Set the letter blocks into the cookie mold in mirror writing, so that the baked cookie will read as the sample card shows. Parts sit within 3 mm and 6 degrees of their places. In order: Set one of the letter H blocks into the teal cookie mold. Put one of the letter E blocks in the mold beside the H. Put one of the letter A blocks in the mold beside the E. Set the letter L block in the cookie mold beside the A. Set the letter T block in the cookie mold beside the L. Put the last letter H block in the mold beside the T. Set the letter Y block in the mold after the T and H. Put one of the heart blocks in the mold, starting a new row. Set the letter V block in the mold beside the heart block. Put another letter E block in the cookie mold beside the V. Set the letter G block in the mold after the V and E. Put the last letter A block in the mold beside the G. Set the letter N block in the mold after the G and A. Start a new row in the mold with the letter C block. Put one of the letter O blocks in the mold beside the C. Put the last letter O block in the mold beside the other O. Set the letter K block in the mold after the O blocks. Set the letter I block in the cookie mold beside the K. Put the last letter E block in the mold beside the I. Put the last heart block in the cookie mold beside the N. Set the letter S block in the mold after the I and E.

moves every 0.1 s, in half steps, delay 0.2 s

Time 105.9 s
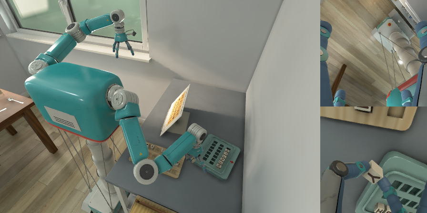C541 R548704380505600500587496550019t500484623i593500611m500517623r406500611e487662338 L439610517500600500592500462126t500573623i573500623m500427623r427500623e370580520

R571498529501536496500e561496539
R573498529501536494500
R572498531501538494500
R572498531501538496500
R572496531501538496500
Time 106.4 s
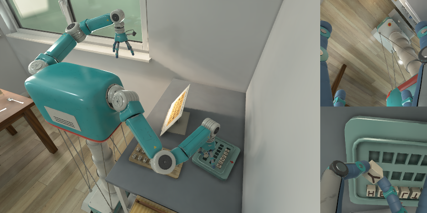C541 R567704388508600498598493517019t500484623i593500611m500517623r407500611e504661348 L439610517500600500592500462126t500573623i573500623m500427623r427500623e370580520

R573496529501538496500
R571498529501538496500
R570498531499536494500
R572498531499536494500
R569498528501538494500
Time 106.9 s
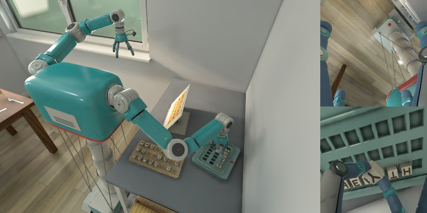C541 R586704397509599496598490481019t500484623i593500611m500517623r407500611e518661365 L439610517500600500592500462126t500573623i573500623m500427623r427500623e370580520

R559500525501538496500
R546506519501538496500
R530514513501538494500
R517524507501528496500
R506530501500514498500
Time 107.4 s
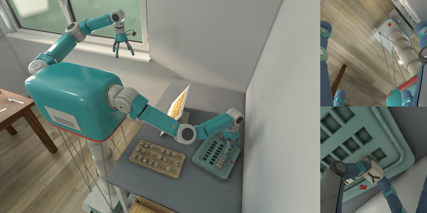C541 R603705404510599493585487449019t500484623i593500611m500517623r407500611e529656383 L439610517500600500592500462126t500573623i573500623m500427623r427500623e370580520

R500524500
hold
hold
hold
hold
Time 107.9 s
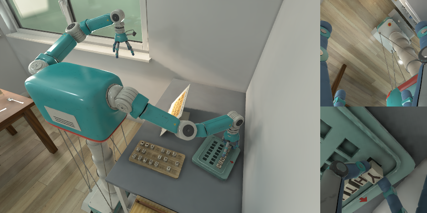C541 R605711405511599491577486438019t500484623i593500611m500517623r407500611e530657388 L439610517500600500592500462126t500573623i573500623m500427623r427500623e370580520

R500498498502500502500
R500500500503500505500
R498504500
R496506497
R496506497502500502500
R498504500503500505500
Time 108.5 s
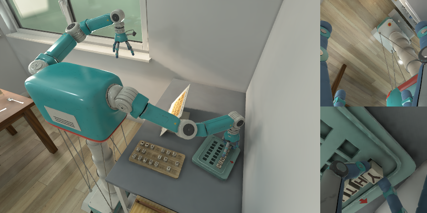C541 R605712405509599493577489438019t500484623i593500611m500517623r407500611e530656389 L439610517500600500592500462126t500573623i573500623m500427623r427500623e370580520

R502506498508500511500
R507506497512500514500
R505502497509500509500
hold
R498498498
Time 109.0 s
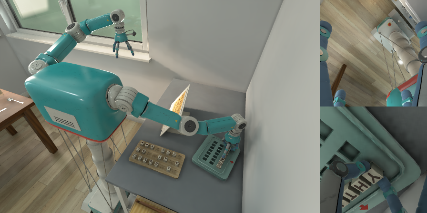C541 R605714405502600499578498437019t500484623i593500611m500517623r407500611e533652394 L439610517500600500592500462126t500573623i573500623m500427623r427500623e370580520

R498498498500500500500
Rm500498500
Rt500501500m500499500
Rt500499500m500501500
Rt500497500m500502500
Rt500496500m500503500
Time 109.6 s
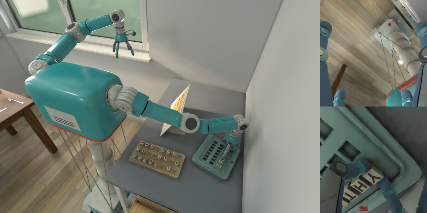C541 R605714405500600500578500437020t500484623i593500611m500517624r407500611e534651395 L439610517500600500592500462126t500573623i573500623m500427623r427500623e370580520

Rm500503500
Rt500498500i501500499r499500499
Ri502500498r498500498
R500494500i503500498
R500480500r497500497
R498464498500498500500
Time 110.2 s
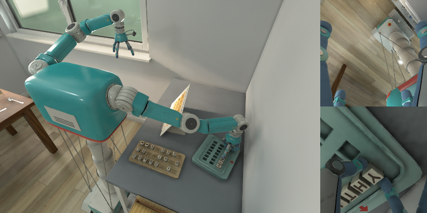C541 R605714405500600500578500437028t500480623i594500610m500521624r407500611e534651395 L439610517500600500592500462126t500573623i573500623m500427623r427500623e370580520

R487456494502486500500
R473458492502472500500i501500499
R452474485500464502500i502500498
R430488479500464502500
R411498473500466502500
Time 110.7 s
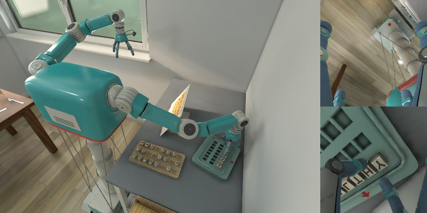C541 R602705404501600500586500449028t500480623i595500610m500521624r407500611e532653387 L439610517500600500592500462126t500573623i573500623m500427623r427500623e370580520

R399498469502466500500e434536403
R396496466502464500500e432514397
R394496466500464502500e436492397
R394498468500464502500e437482406
R397500471502466502500e433486419
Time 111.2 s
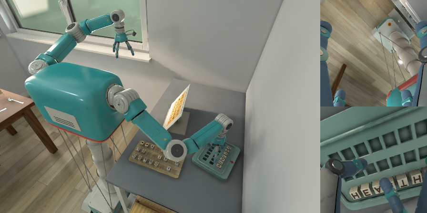C541 R577705396501600500598499479028t500480623i595500610m500521624r407500611e516662363 L439610517500600500592500462126t500573623i573500623m500427623r427500623e370581520

R407498474502466502500
R422498478502464502500
R444498484502464502500
R465498489502468502500
R482498495500480500500
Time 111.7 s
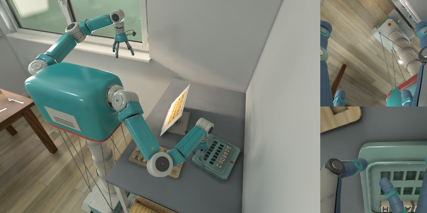C541 R553705389500600500599500512028t500480623i595500610m500521624r407500611e499659342 L439610517500600500592500462126t500573623i573500623m500427623r427500623e370581520

R494498499
hold
hold
hold
R500500500e500498502 L498492500e500494500
Re497492504 L500484500e500488500
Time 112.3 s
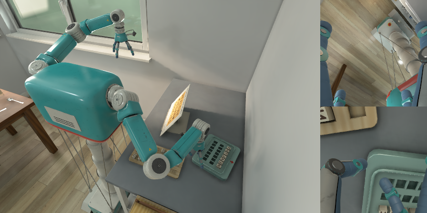C541 R549705388500600500597500524028t500480623i595500610m500521624r407500611e496657339 L439610517500600500592500462126t500573623i573500623m500427623r427500623e370581520

Re495488503 L500476498e500480500
Re495484503 L500474498e500476500
Re495482505 L498468498e500470500
Re493478505 L498462500e500466500
Re493476507 L500460500e500462500
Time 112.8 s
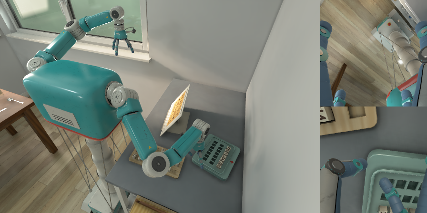C541 R550705388500600500597500524028t500480623i595500610m500521624r407500611e495655340 L439605517500600500592500462126t500573623i573500623m500427623r427500623e370577520

Re493474509 L500458500e500460500
Re493474509 L500456498e500458502
Re495474509 L498456498e500460502
R498498498e495474509 L498458498e500460500
Re495476509 L500460500e500462500
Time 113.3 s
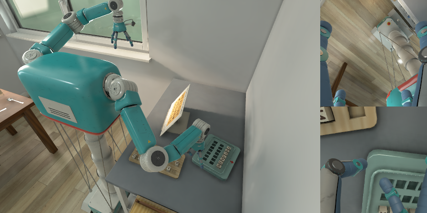C541 R550705388500600500597500524028t500480623i595500610m500521624r407500611e493648342 L439594517500600500592500462126t500573623i573500623m500427623r427500623e370566520

Re497478510 L500462500e500464500
Re497480508 L500466500e500470500
R500496500e497484506 L498472498e500474500
Re499488506 L498478498e500480500
L500482500e500486500
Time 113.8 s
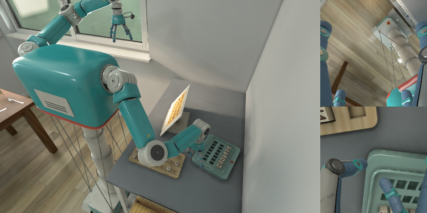C541 R550705388500600500597500524028t500480623i595500610m500521624r407500611e492642344 L439585517500600500592500462126t500573623i573500623m500427623r427500623e370556520

hold
hold
hold
L498496498
hold
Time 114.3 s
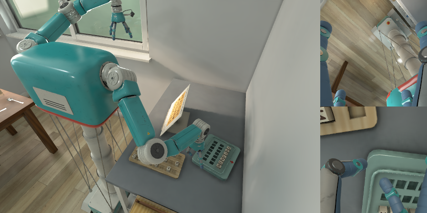C541 R550705388500600500597500524028t500480623i595500610m500521624r407500611e492640345 L439582517500600500592500462126t500573623i573500623m500427623r427500623e370553520

hold
R492496501500492500500
R481496505500480500500
R460498512500474500500
R439498519502472500500
R419496526502472502500
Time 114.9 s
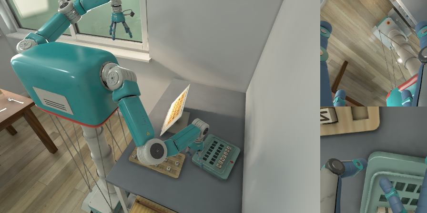C541 R548705389500600500595500530028t500480623i595500610m500521624r407500611e491639344 L439582517500600500592500462126t500573623i573500623m500427623r427500623e370553520

R406496533500472502500
R398498535500474500500
R396498535500472500500
R395496537502472500500
R395496537502472500500
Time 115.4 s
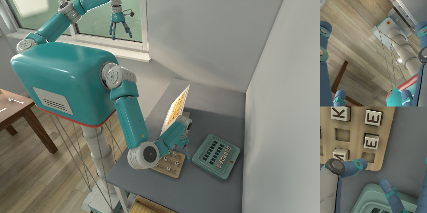C541 R526705396500600500584500554028t500480623i595500610m500521624r407500611e483638339 L439582517500600500592500462126t500573623i573500623m500427623r427500623e370553520

R396496535500474502500
R396496535500472502500
R395498537500472500500
R396498535500472500500
R404496532502472502500
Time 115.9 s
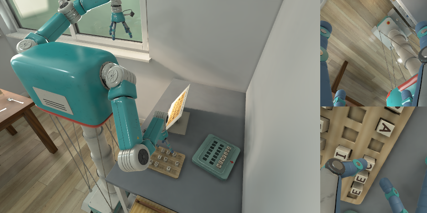C541 R498705406500600500568500574028t500480623i595500610m500521624r407500611e475640338 L439582517500600500592500462126t500573623i573500623m500427623r427500623e370553520

R415496530502472502500
R436510523500474500500
R457530514500474500500
R475536506500480502500
R490528502500490502500
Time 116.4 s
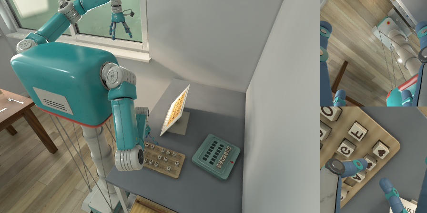C541 R474706414500600500547500588028t500480623i595500610m500521624r407500611e470645342 L439582517500600500592500462126t500573623i573500623m500427623r427500623e370553520

R498514500
R500504498
hold
hold
R502508502
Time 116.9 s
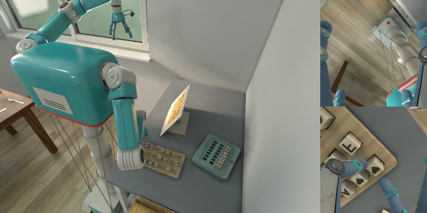C541 R471712415499600500538500592028t500480623i595500610m500521624r407500611e471647344 L439582517500600500592500462126t500573623i573500623m500427623r427500623e370553520

R503518507
R501522504
R500518502
R500510500
hold
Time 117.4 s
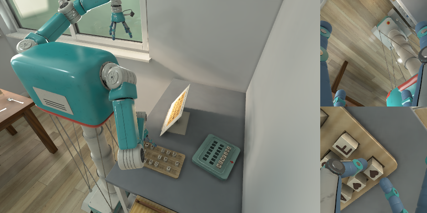C541 R472716416499600500539501592028t500480623i595500610m500521624r407500611e471648345 L439582517500600500592500462126t500573623i573500623m500427623r427500623e370553520

R500500498
hold
Rt500504500m500495500
Rt500505500m500494500
Rt500502500m500498499
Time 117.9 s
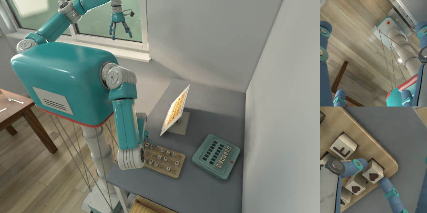C541 R472717416499600500539500592028t500480623i595500610m500521624r407500611e471648345 L439582517500600500592500462126t500573623i573500623m500427623r427500623e370553520

Rt500502499i501500499m500496498r498500498
R500494500t500502499
R500482500i500500499r498500499
R502466498500502498500
R511450494500516498500i501500499
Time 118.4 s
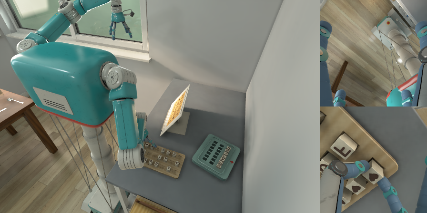C541 R472717416499600500539500592020t500483623i594500611m500516623r408500612e471648345 L439582517500600500592500462126t500573623i573500623m500427623r427500623e370553520

R526444488500530498500
R548458479501536496500r501500501
R569474472501538496500
R586482464501538496500e497480481
R597486462501538496500i502500498r500500499
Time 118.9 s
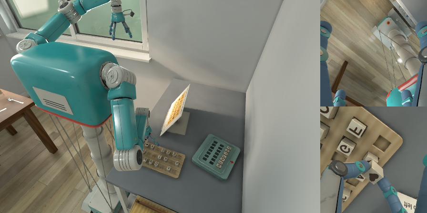C541 R479706413502600500557499582020t500483623i592500612m500516623r406500610e469645342 L439582517500600500592500462126t500573623i573500623m500427623r427500623e370553520

R599490460501538496500
R599496460501538496500r500500499
R599498462501538496500
R596498466501538496500
R592498467501536496500
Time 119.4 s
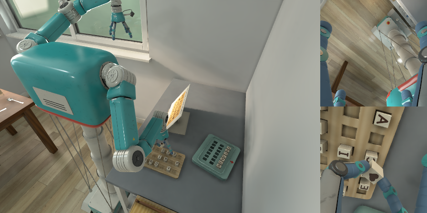C541 R505703403504600500582496557020t500483623i591500613m500516623r407500611e471641338 L439582517500600500592500462126t500573623i573500623m500427623r427500623e370553520

R590500467501538496500
R588500469499538496500
R587498471499538496500
R585498472501536496500
R583498474501538496500
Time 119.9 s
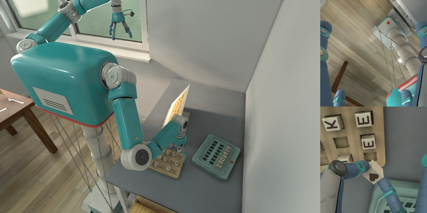C541 R530703394507600498597494525020t500483623i591500613m500516623r407500611e477642341 L439582517500600500592500462126t500573623i573500623m500427623r427500623e370553520

R579498475501538496500
R578498477499538494500
R576498479499538494500
R574498479499538496500
R572498480501536496500
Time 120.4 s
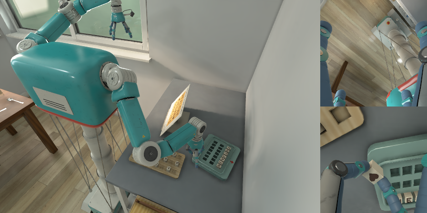C541 R552703388509599496599490490020t500483623i591500613m500516623r407500611e486645347 L439582517500600500592500462126t500573623i573500623m500427623r427500623e370553520

R567498484501536496500
R561500487501538496500
R548504489501538496500
R536512491499538496500
R521520495499534496500
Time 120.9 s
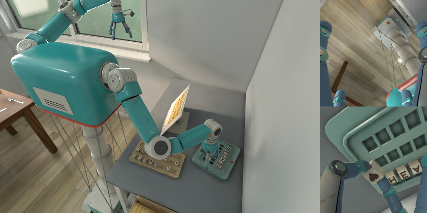C541 R570704383510599494589488456020t500483623i591500613m500516623r407500611e497647356 L439582517500600500592500462126t500573623i573500623m500427623r427500623e370553520

R509524497501522496500
R502526498
R500516500
hold
hold
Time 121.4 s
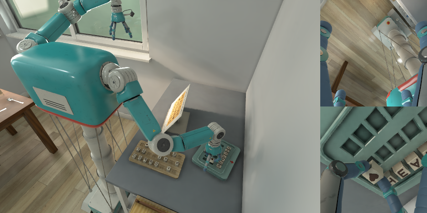C541 R574710382511599492578486439020t500483623i591500613m500516623r407500611e500649362 L439582517500600500592500462126t500573623i573500623m500427623r427500623e370553520

hold
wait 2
R501502496501500504500
R503506494505500507500
R503506494
R501508496
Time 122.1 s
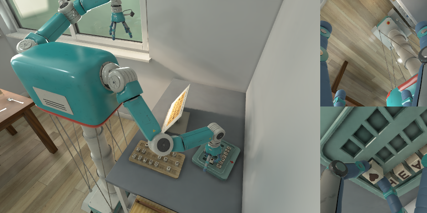C541 R574711382510599492578487439020t500483623i591500613m500516623r407500611e500649363 L439582517500600500592500462126t500573623i573500623m500427623r427500623e370553520

R496506499502500502500
R495504503503500505500
R500504500507500509500
R505506497512500514500r499500500
R505504497508500511500
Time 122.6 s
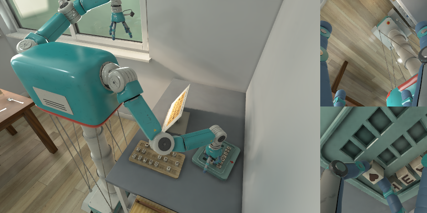C541 R574713382506600495579492439020t500484623i591500613m500517623r407500611e501649364 L439582517500600500592500462126t500573623i573500623m500427623r427500623e370553520

hold
Rr502500502
hold
hold
hold
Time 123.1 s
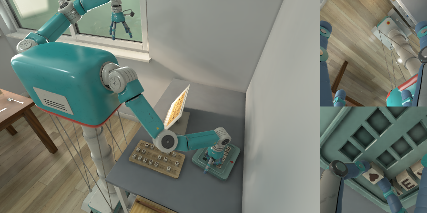C541 R574714382499600500579501439020t500484623i591500613m500517623r406500611e505648366 L439582517500600500592500462126t500573623i573500623m500427623r427500623e370553520

R498498498
R498500498
hold
hold
hold
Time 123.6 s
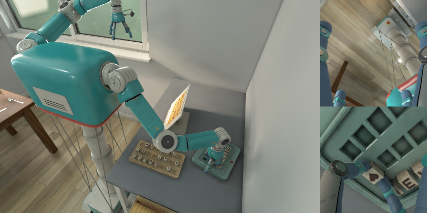C541 R574714381499600500579500439020t500484623i591500613m500517623r408500612e504648366 L439582517500600500592500462126t500573623i573500623m500427623r427500623e370553520

Rt500501500i502500499m500498500
Rt500499500i501500500m500499500
Rt500498500m500502500
Rt500497500m500503500
Rt500497500
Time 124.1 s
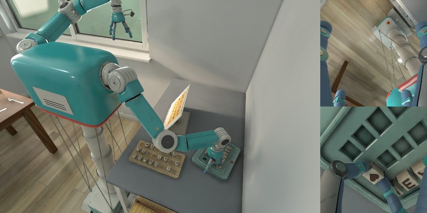C541 R574714381499600500579500439021t500483623i591500613m500517623r408500612e504648366 L439582517500600500592500462126t500573623i573500623m500427623r427500623e370553520

Rm500502500
hold
Rm500502500
R500488498
R500472498
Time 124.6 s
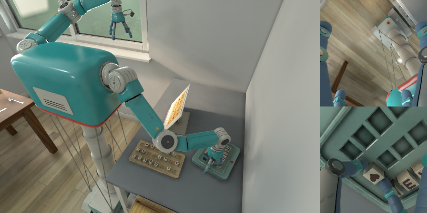C541 R574714381499600500579500439026t500480623i590500614m500519623r408500612e504648366 L439582517500600500592500462126t500573623i573500623m500427623r427500623e370553520

R496462499500492500500i503500498r499500499
R490464499500476500500i505500496r497500498
R481472495502466500500r497500497
R471478494502462500500i504500496r497500498
R459486492500462502500r498500498
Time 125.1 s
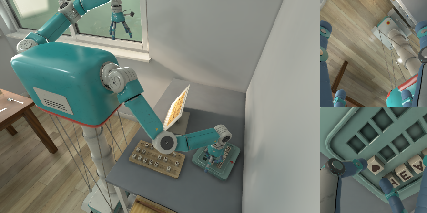C541 R573708381500600500583500445028t500480623i592500613m500521623r407500611e504647362 L439582517500600500592500462126t500573623i573500623m500427623r427500623e370553520

R451492493500462502500i502500498
R447496492502462500500i502500498
R447498492502462500500i502500498
R447498490500464500500
R447498492500462500500i502500498
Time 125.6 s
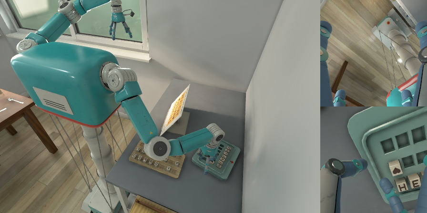C541 R561705379500600500598500481028t500480623i593500612m500521623r404500609e493645351 L439582517500600500592500462126t500573623i573500623m500427623r427500623e370553520

R447498492502462502500i502500498
R447498490502462502500i502500498
R447498490502462500500
R447498492502464500500
R447498492500464500500
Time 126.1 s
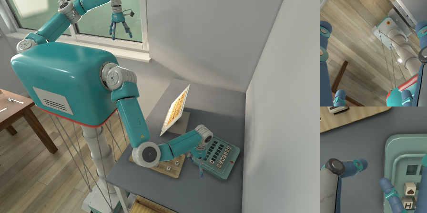C541 R548705377499600500599501513028t500480623i591500613m500521623r404500608e485642343 L439582517500600500592500462126t500573623i573500623m500427623r427500623e370553520

R447498490500462500500
R447498490500462500500
R447498492502462502500
R447498492502462502500
R447498490500464500500
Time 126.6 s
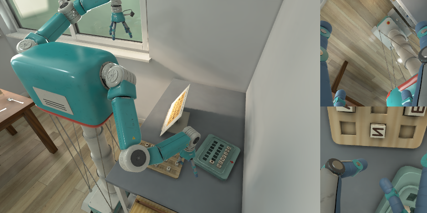C541 R534705375500600500589500546028t500480623i590500614m500521623r404500608e475636335 L439582517500600500592500462126t500573623i573500623m500427623r427500623e370553520

R447502490500464500500
R447512492502462500500
R451520493502462500500
R456524494500462500500
R465524493500462500500
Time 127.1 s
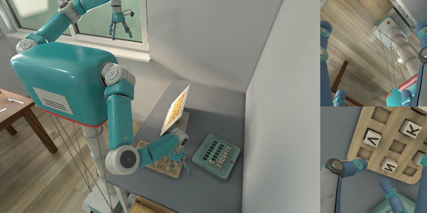C541 R518707373500600500565500576028t500480623i590500614m500521623r404500608e465628329 L439582517500600500592500462126t500573623i573500623m500427623r427500623e370553520

R476524496500462500500
R486518496500472500500
R494508499500486500500
hold
R500496500
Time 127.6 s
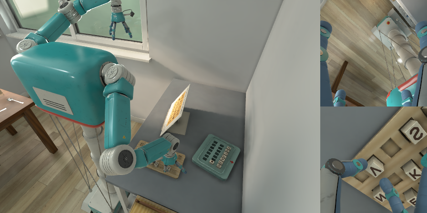C541 R512713372500600500540500592028t500480623i590500614m500521623r404500608e465626327 L439582517500600500592500462126t500573623i573500623m500427623r427500623e370553520

hold
R502500502
R505506507
R505512507
R502516502
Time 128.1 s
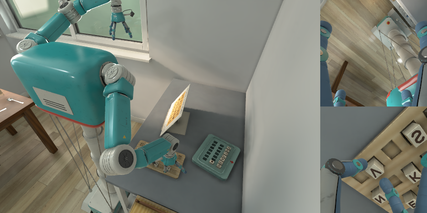C541 R512713372500600500538500592028t500480623i590500614m500521623r404500608e465626327 L439582517500600500592500462126t500573623i573500623m500427623r427500623e370553520

R500514500
hold
hold
hold
Rt500505500i506500495m500495500
